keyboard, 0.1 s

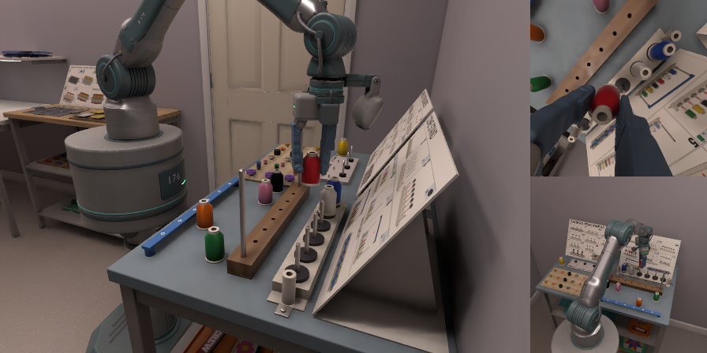R 114 230 636, -1 100 0, 100 1 8, 36. Base. Camera 395, 0 37 93, 100 -1 0

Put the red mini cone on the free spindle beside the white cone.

> d8 f9 w1 q1 x10
